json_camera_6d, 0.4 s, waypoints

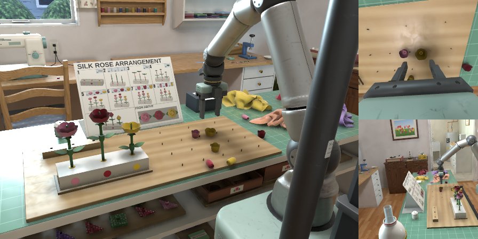R 117 -21 1130, -3 92 39, 89 -15 44, 59. Camera 526, 3 -92 -39
{"arm": {"position": [0.117, -0.021, 1.130], "rotation": [-0.460, -0.358, 0.812, 0.887, -0.153, 0.435], "gripper": 0.059}}

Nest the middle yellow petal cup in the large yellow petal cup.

{"arm": {"position": [0.124, 0.017, 1.155], "rotation": [-0.455, -0.361, 0.814, 0.890, -0.153, 0.430], "gripper": 0.059}}
